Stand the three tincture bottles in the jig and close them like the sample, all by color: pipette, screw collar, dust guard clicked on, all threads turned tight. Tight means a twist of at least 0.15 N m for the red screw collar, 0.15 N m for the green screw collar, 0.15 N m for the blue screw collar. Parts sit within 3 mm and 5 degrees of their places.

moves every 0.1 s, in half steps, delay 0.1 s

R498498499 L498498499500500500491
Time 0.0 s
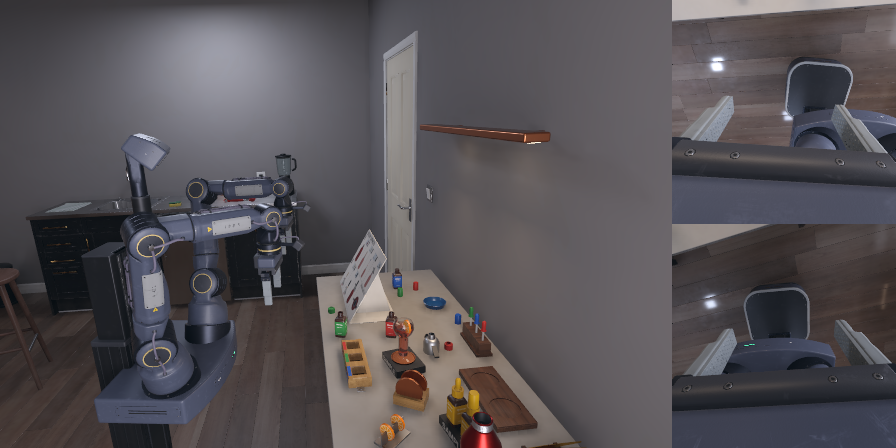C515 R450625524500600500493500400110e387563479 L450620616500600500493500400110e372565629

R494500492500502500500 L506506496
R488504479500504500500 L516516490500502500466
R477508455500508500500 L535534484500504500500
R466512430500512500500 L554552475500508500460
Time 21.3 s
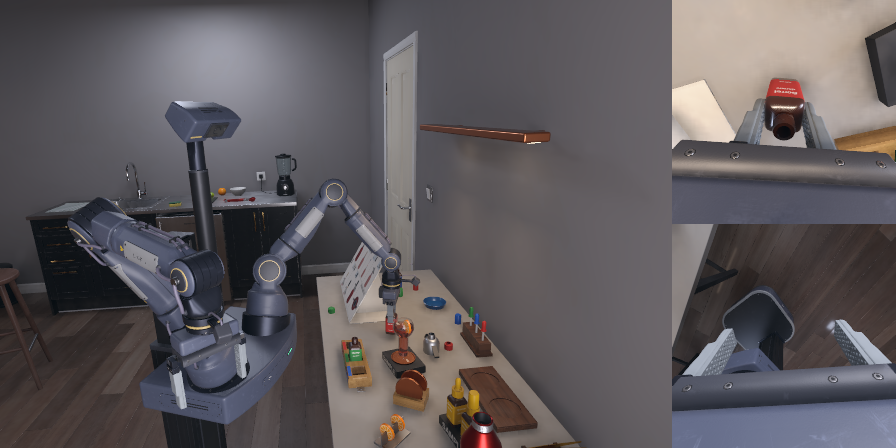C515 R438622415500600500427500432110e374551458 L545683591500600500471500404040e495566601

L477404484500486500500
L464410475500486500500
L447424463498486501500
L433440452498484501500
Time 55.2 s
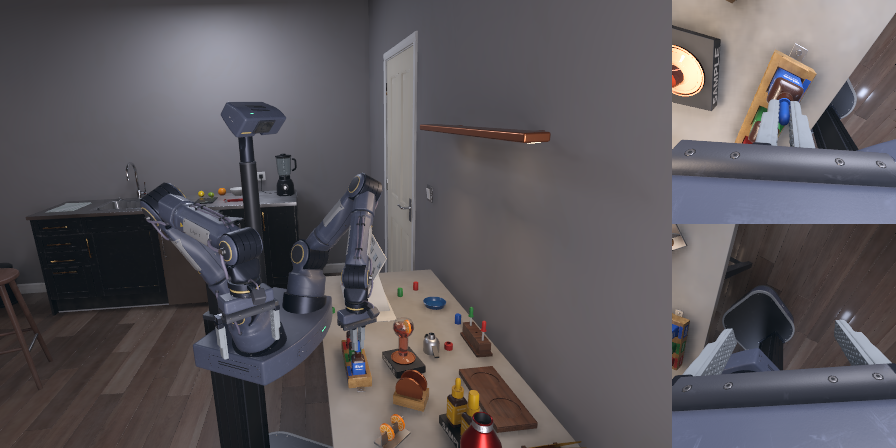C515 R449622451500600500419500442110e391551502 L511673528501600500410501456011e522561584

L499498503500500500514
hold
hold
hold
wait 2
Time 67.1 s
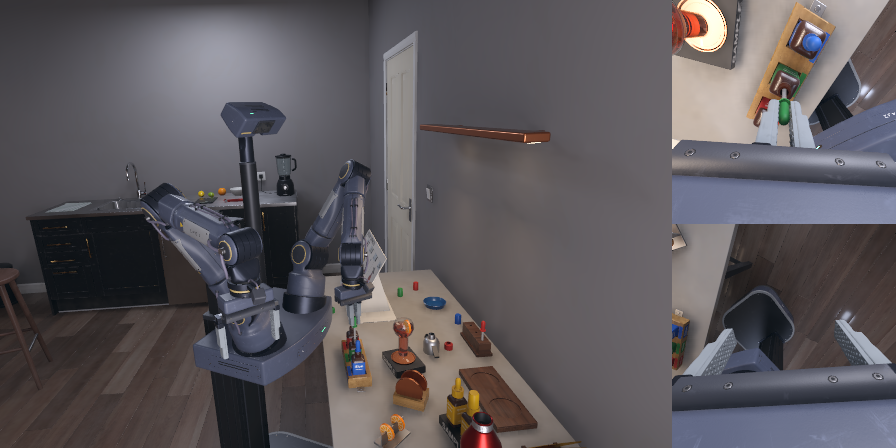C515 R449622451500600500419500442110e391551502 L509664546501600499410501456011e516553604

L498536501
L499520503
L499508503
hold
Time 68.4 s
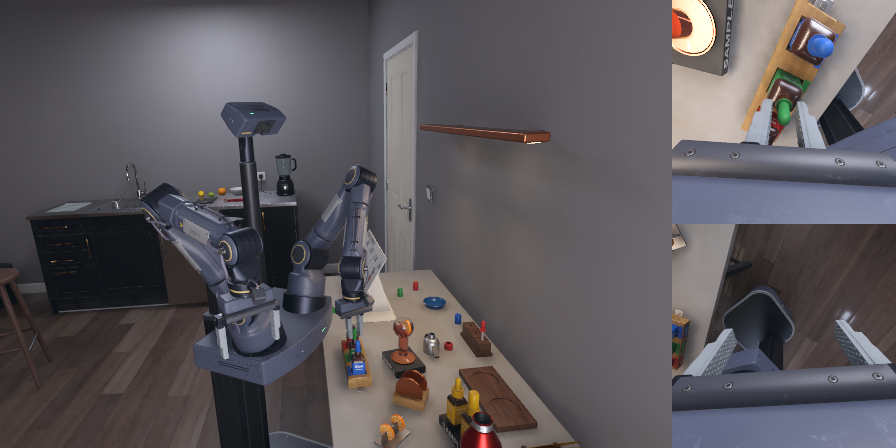C515 R449622451500600500419500442110e391551502 L509673546501600499410501456025e519556597

L501464502
L504440502499496498500
L511424502496490498500
L535424506496484498500
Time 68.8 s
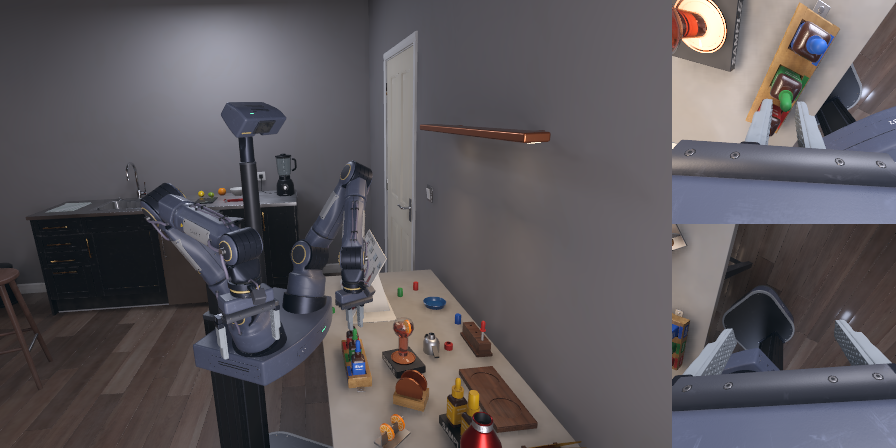C515 R449622451500600500419500442110e391551502 L511661546503600498412501453025e513551606

L560434509496480498503
L585448510494478499500
L599464513495478496504
L607478515495476496500
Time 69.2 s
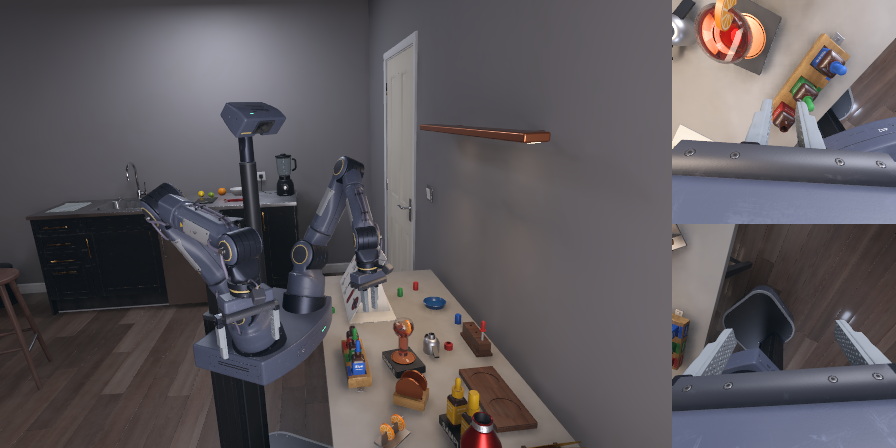C515 R449622451500600500419500442110e391551502 L528649548505600495421501439025e510549616

L608488514495476496500
L608494514494476494500
L607498515496476493500e532518501
L607502515497476495500
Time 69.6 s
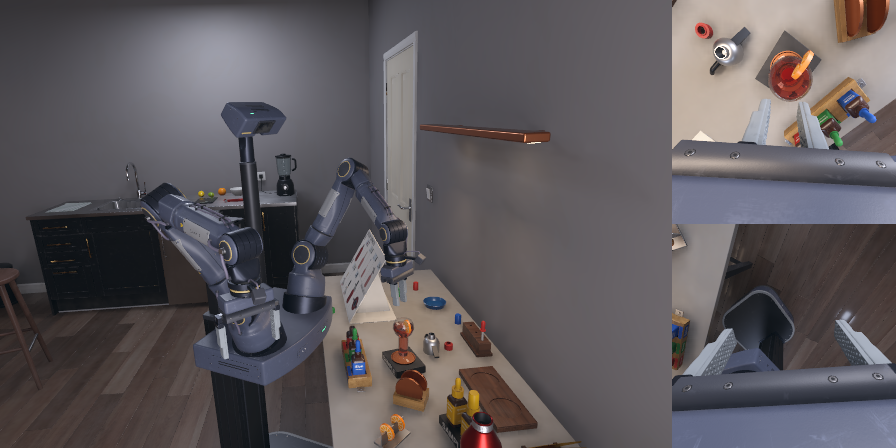C515 R449622451500600500419500442110e391551502 L552648550509599492433500426029e515552617

L610504515496478493500
L607506515496478493500
L608508516496476493500
L608510514496476493500
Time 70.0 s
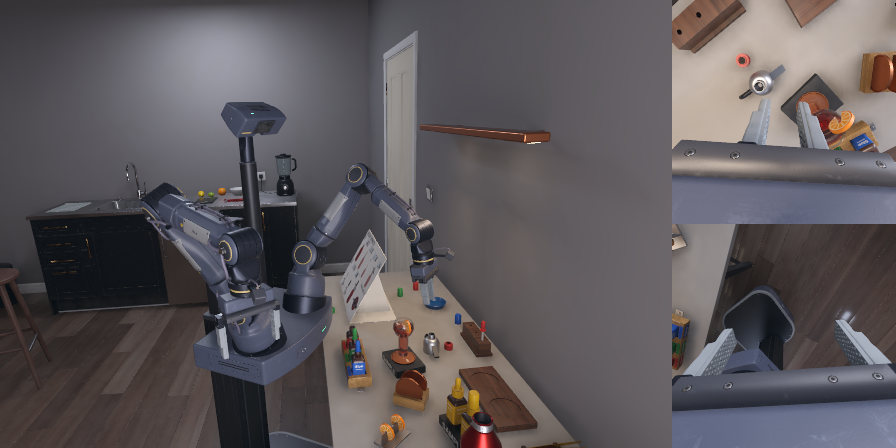C515 R449622451500600500419500442110e391551502 L573649553513599492445500416029e522557615

L607512515496476493500
L607516515497476492500
L604518514497476492500
L602526515497476492500
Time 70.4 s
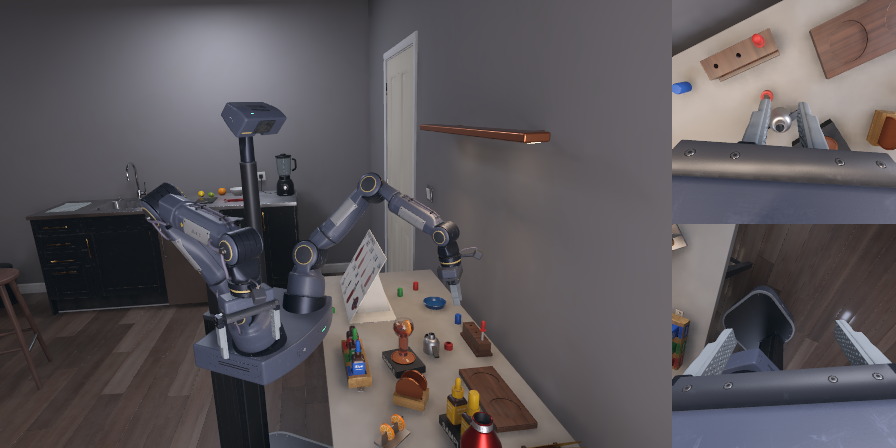C515 R449622451500600500419500442110e391551502 L597652556519598492462500408029e531564611

L594534513498478494500
L577542510498480494500
L554544506498484494500
L527536504500490496500
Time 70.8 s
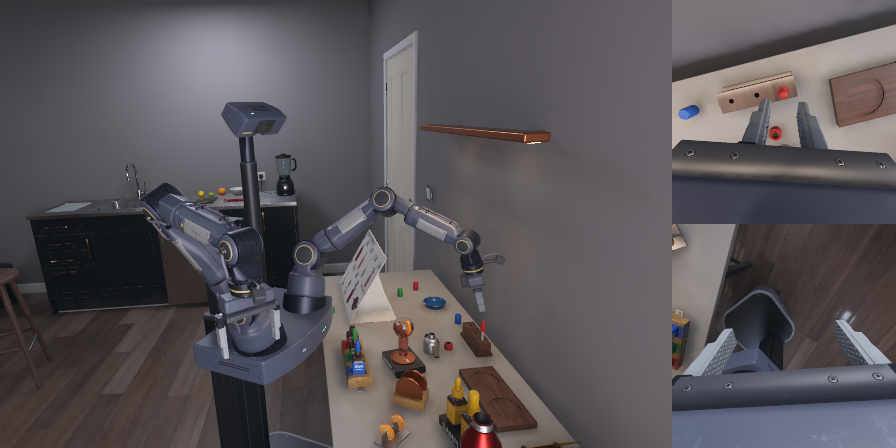C515 R449622451500600500419500442110e391551502 L617661559524597495477500403029e541576605

L508524502
L500512500499498498500
hold
hold
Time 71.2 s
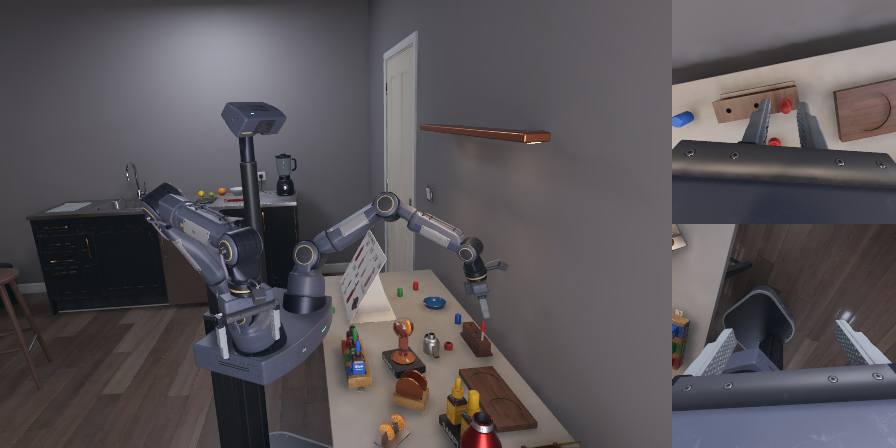C515 R449622451500600500419500442110e391551502 L619665559526597495481500402029e543580603

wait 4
L497498502
hold
hold
hold
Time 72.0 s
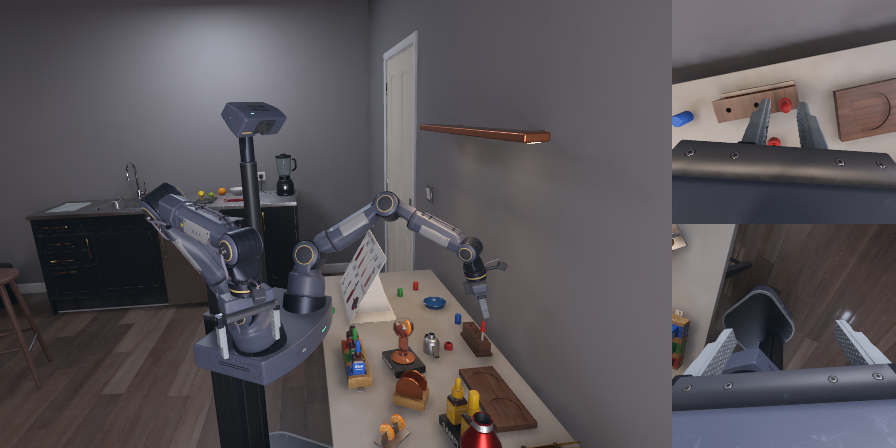C515 R449622451500600500419500442110e391551502 L619665559526597495481500402029e543580603

L497508499
L496520498
L494528499e509516504
L494534499e509518504
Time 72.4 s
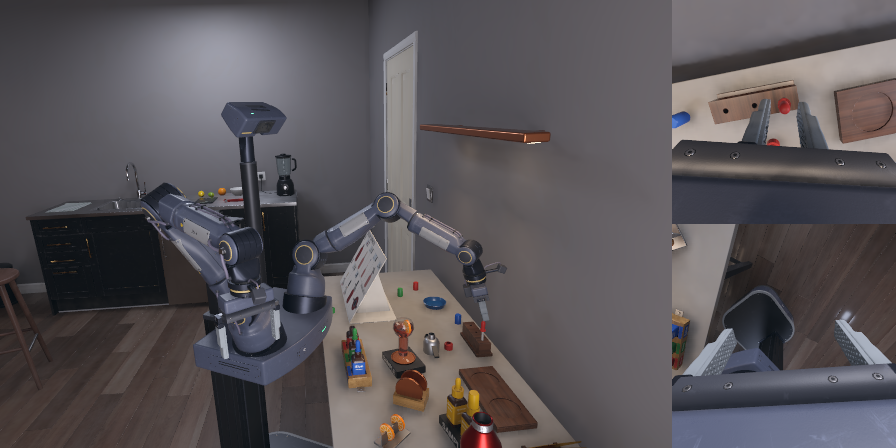C515 R449622451500600500419500442110e391551502 L618669558526597495481500402029e544582603

L497536499e510516496
L497534499
L498524501
L497516502
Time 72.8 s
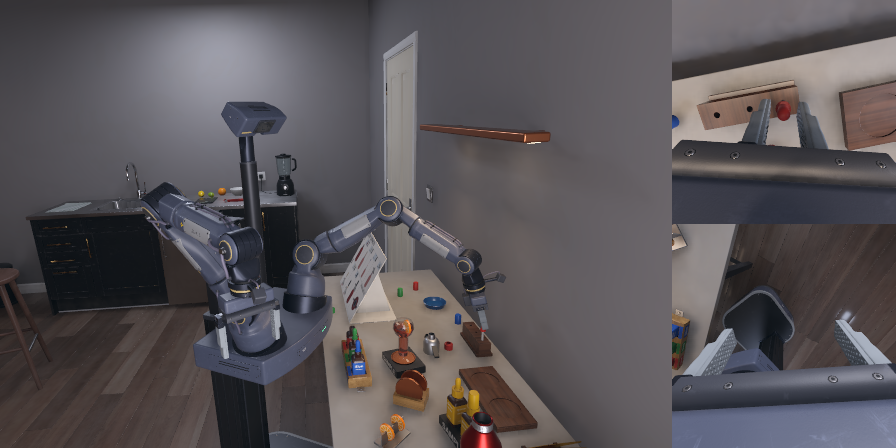C515 R449622451500600500419500442110e391551502 L618676558526597495481500402029e546584602

L498506501
hold
hold
L498498501500502500497
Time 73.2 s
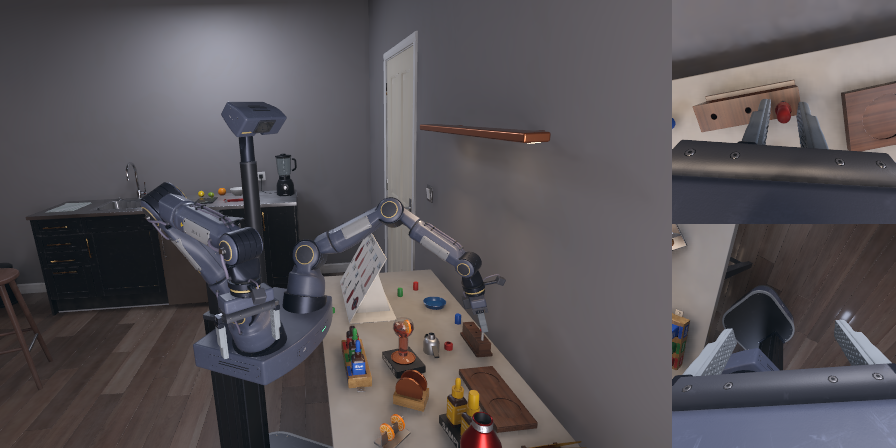C515 R449622451500600500419500442110e391551502 L618678558526597495481500402029e546585602

hold
hold
L498498501500500500497
L498498501500500500497
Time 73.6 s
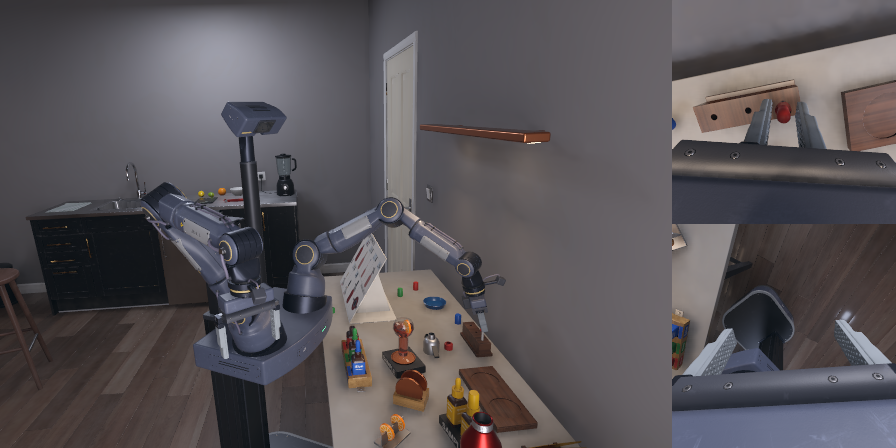C515 R449622451500600500419500442110e391551502 L618678558526597495480500402024e546585602

L498498501500500500497
L498498501500500500497
L498498501500500500497
L498500501499500498497
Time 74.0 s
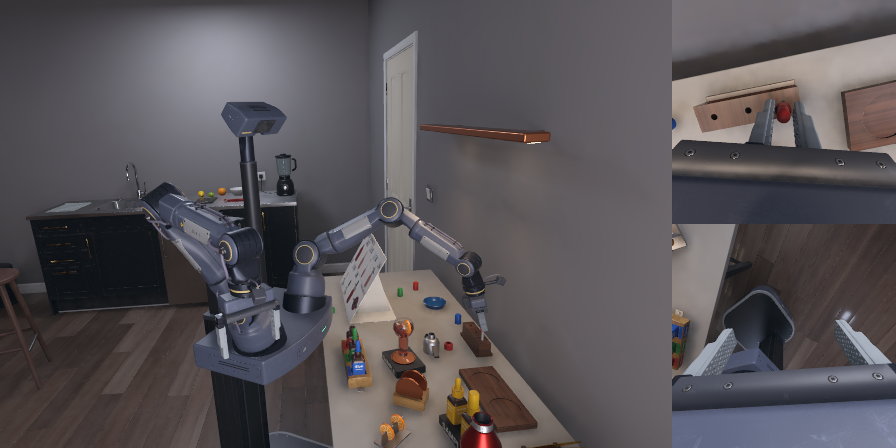C515 R449622451500600500419500442110e391551502 L618678558525597495480501402018e546585602

L499500503499500498497
L499498503500500500497
L498498501500500500497
L498498501500500500497
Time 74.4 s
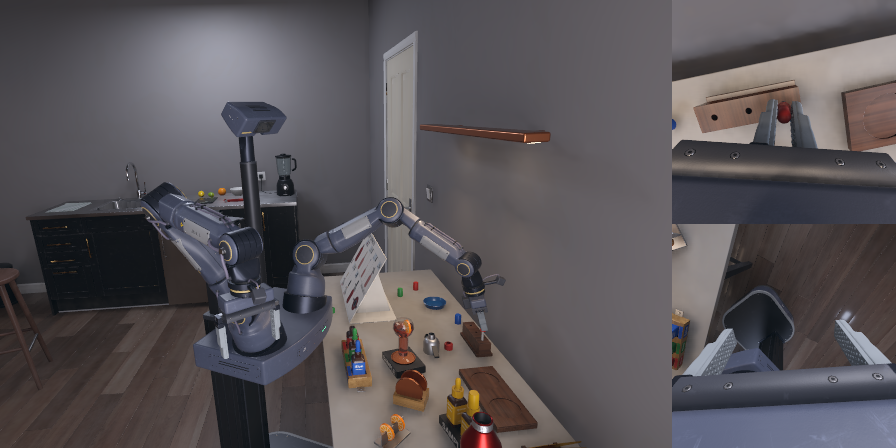C515 R449622451500600500419500442110e391551502 L618678558526596495480500402013e546585602

L498498501500500500497
hold
L498498501498500501497
hold
hold
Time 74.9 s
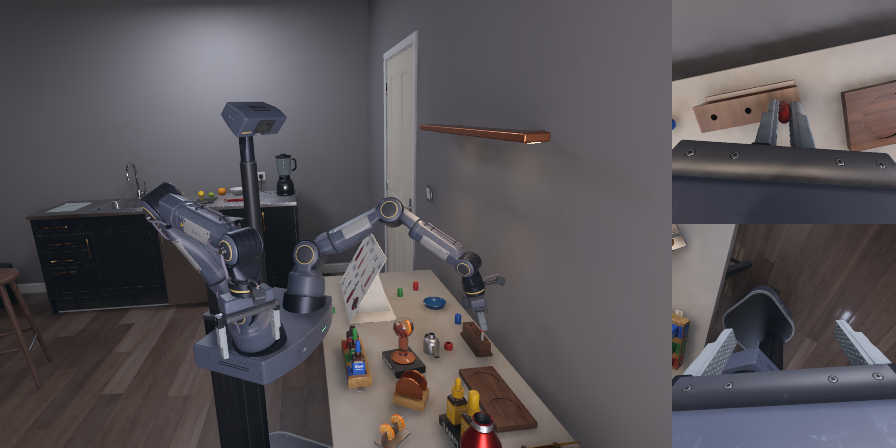C515 R449622451500600500419500442110e391551502 L618678558525597494480500402012e546585602

hold
hold
L498486501
L498468501
L498446501
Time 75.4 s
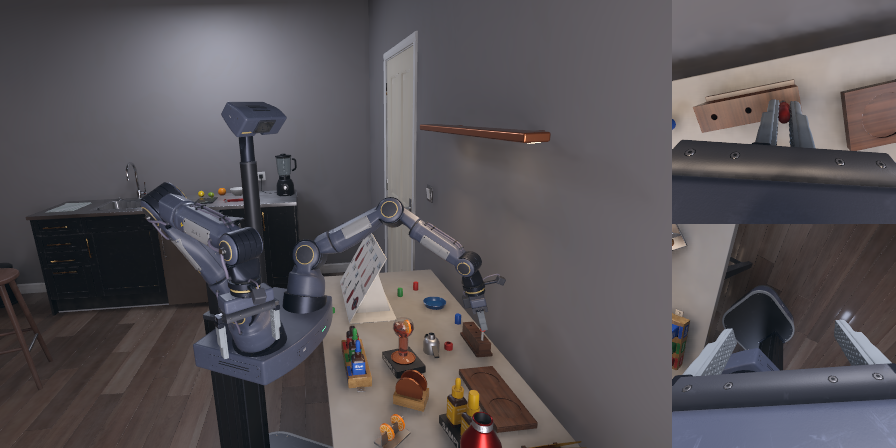C515 R449622451500600500419500442110e391551502 L618677558525597494480500402011e546585603

L497430502
L498418501
L497418499
L498428501
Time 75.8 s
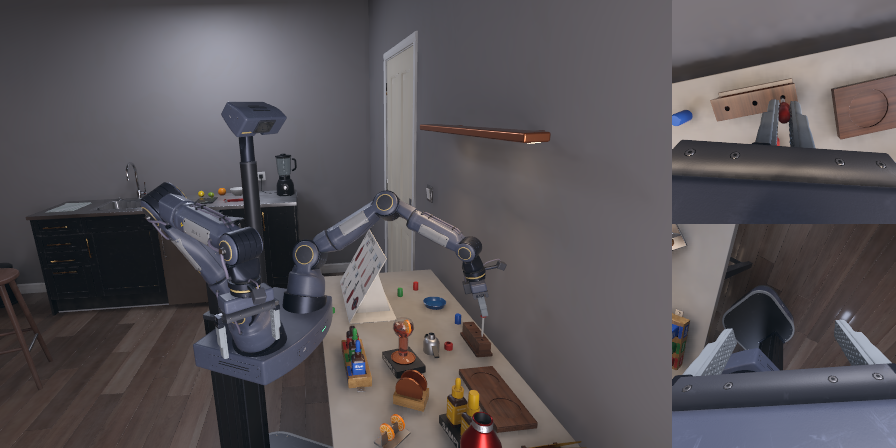C515 R449622451500600500419500442110e391551502 L618662558525597494480500402011e543579604

L499442503
L498460501
L497476499
L498488501
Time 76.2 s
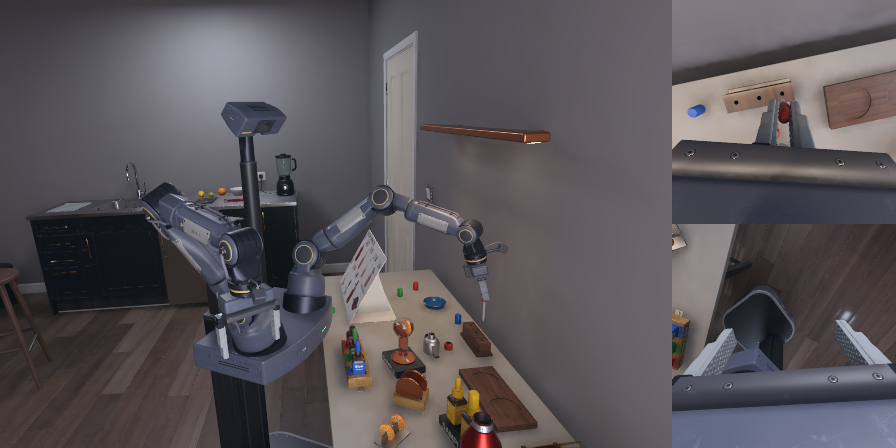C515 R449622451500600500419500442110e391551502 L618649558525597494480500402011e540574604

L499496503
hold
hold
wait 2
B500499503
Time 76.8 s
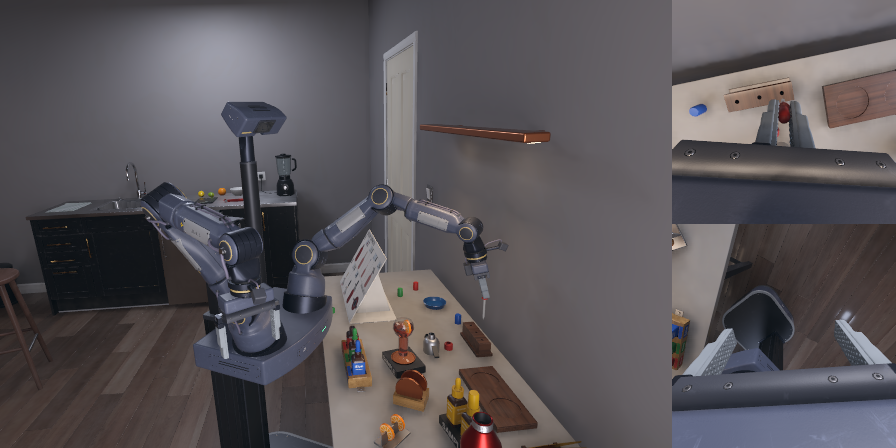C515 R449622451500600500419500442110e391551502 L618648558525597494480500402011e540574604

B499498510
B499495521
B498492533
B498490544
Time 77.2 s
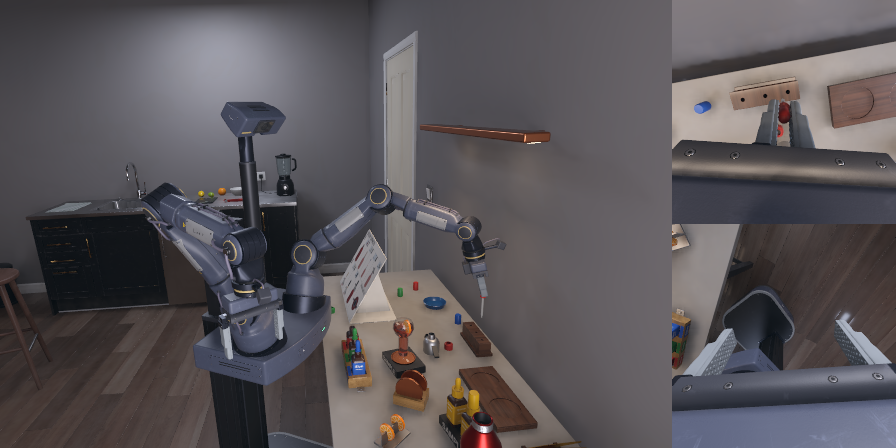C515 R453622450500600500421500438110e393551498 L617648565525597496484500401011e536574609

B497488553
B497485561
B497484566
B497483573
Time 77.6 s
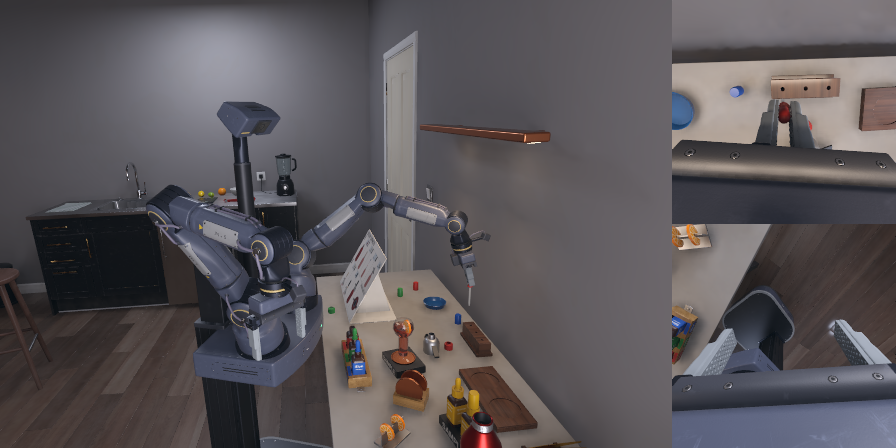C515 R470622450500600500433500426110e404551486 L612648591526597500501500400011e523574621

B497482575
B497482577
B497482577
B496482576
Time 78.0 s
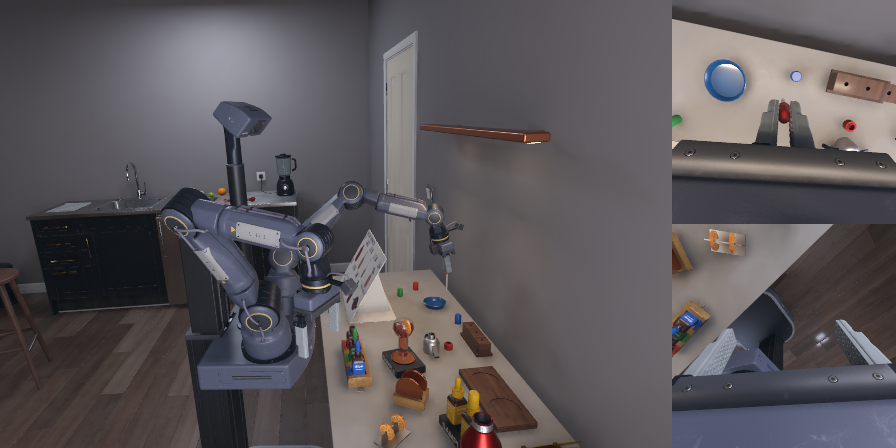C515 R489622453500600500449500414110e415551476 L600648620525597505521500402011e510574630

B496483570
B497485564
B498486558
B498488551
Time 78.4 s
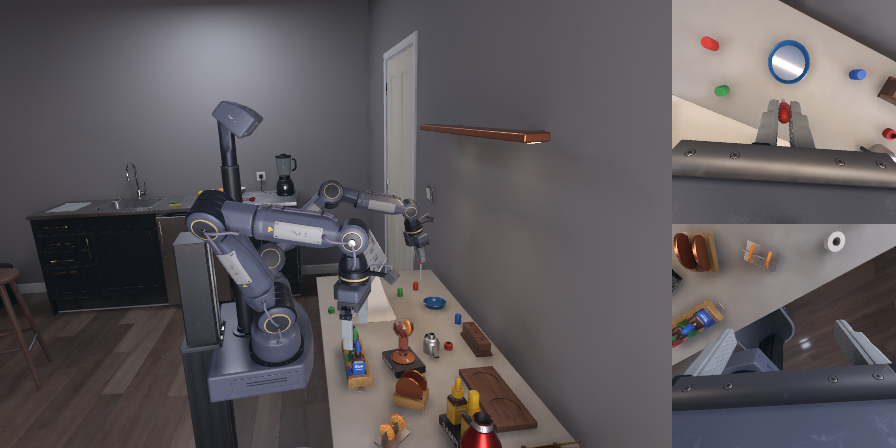C515 R509622461500600500469500405110e432551467 L581648648524597511542500409011e490574638

B498491541
B498493532
B499495520
hold
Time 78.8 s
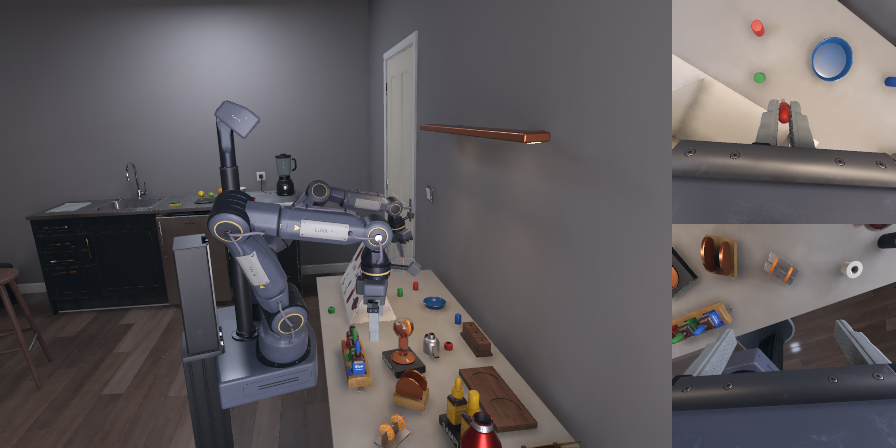C515 R520622468500600500482500402110e443551464 L567648663522597514554500416011e478574641

hold
hold
hold
hold
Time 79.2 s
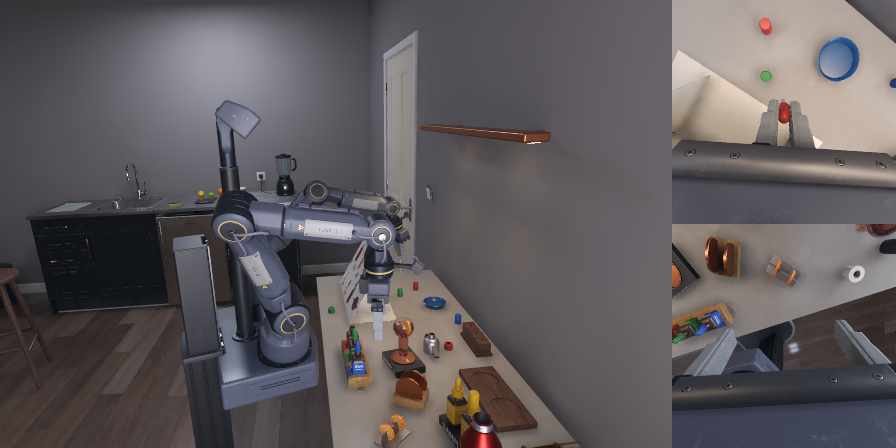C515 R522622469500600500483500401110e444551464 L565648664522597514555500416011e477574641

L498498483500504500500
L500498463500508500500
L500496434500514500500
L501494410500520500500
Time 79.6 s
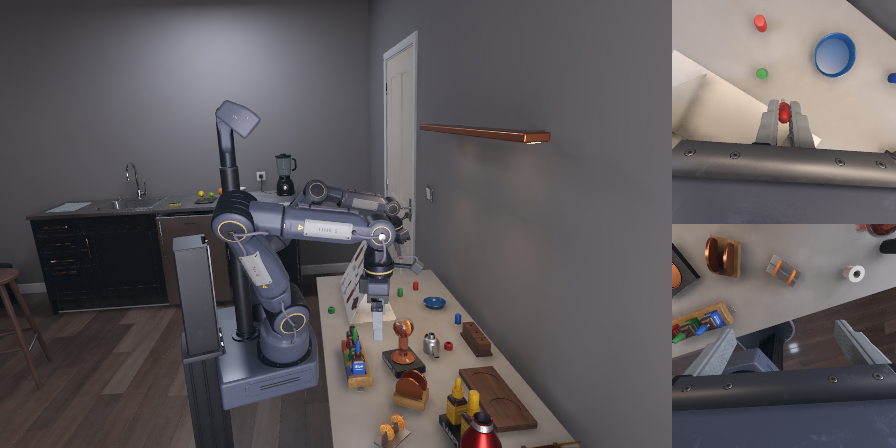C515 R521622469500600500483500401110e444551464 L565648659522597513551500414011e477572639

L502494396500524500500
L501494394500524500500
L500496396500524500500
L499496393500526500500
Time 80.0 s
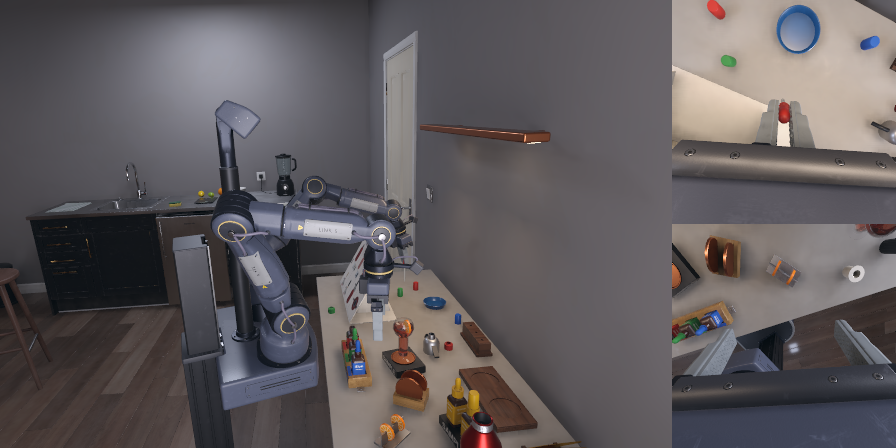C515 R521622468500600500483500401110e444551464 L566648639524597510537500407011e477568634

L493496394500526500500
L486494397498524500500
L474494396498524500500e496486481
L464494402500524500500e491484484
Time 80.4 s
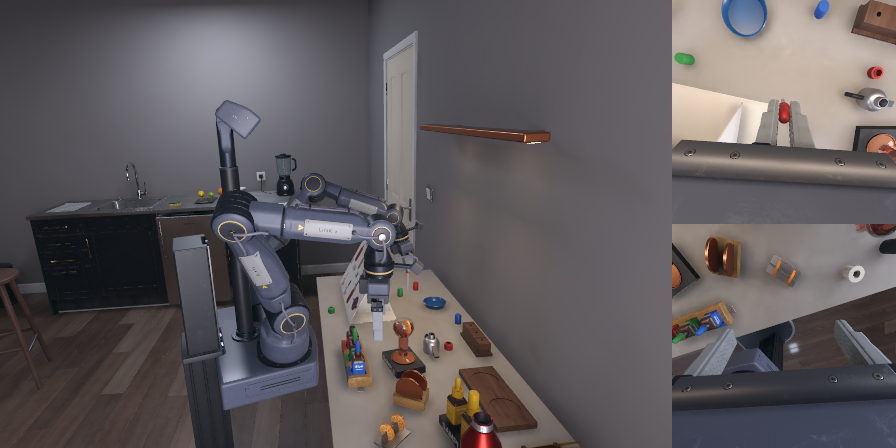C515 R522622468500600500483500401110e444551464 L564647612526597504517500401011e477564627

L451494405500524500500
L440494411500526500500
L429496421500526500500
L424496428500524502500
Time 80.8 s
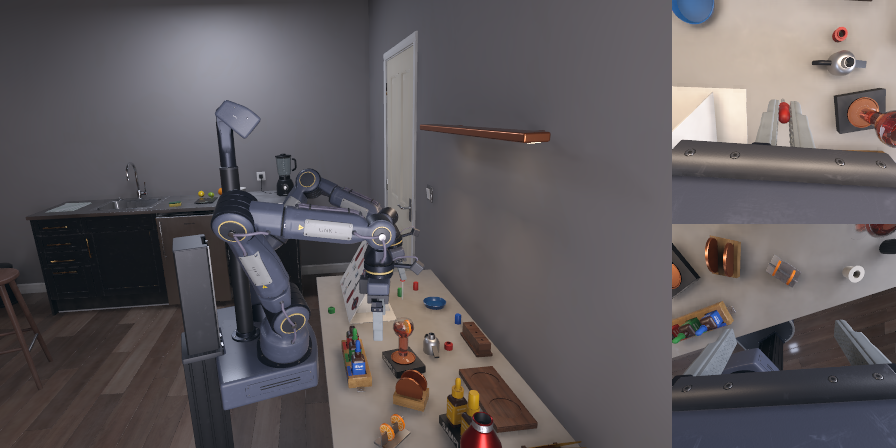C515 R522622468500600500483500401110e444550464 L553646592526597500497501400011e471558623

L414496434500524502500
L410496443498524500500
L405496446498524500500
L404498450500524502500
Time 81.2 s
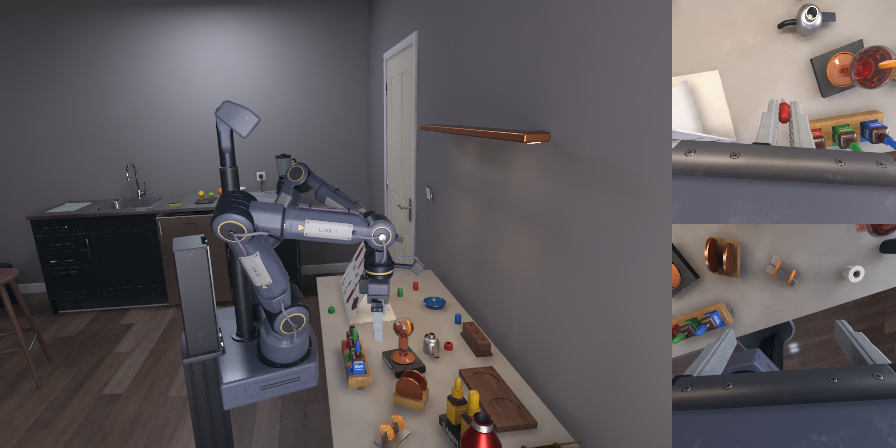C515 R522622468500600500483500401110e444550464 L537645579526597495481500402011e465553622

L406500451500524502500
L410504452500524502500
L423512459500522500500
L439518468500518500500e492496498
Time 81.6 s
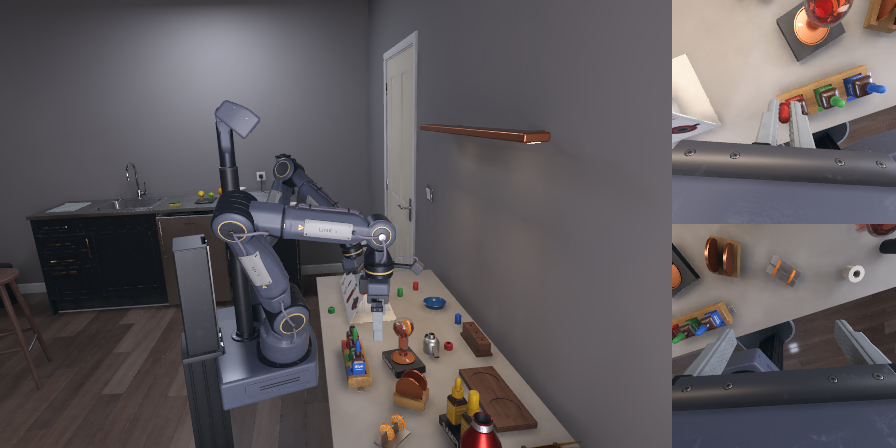C515 R521622468500600500483500401110e444550464 L515646567524597490461500408011e454548621

L465520482500510502500
L485518495500504502500
L494512499
hold
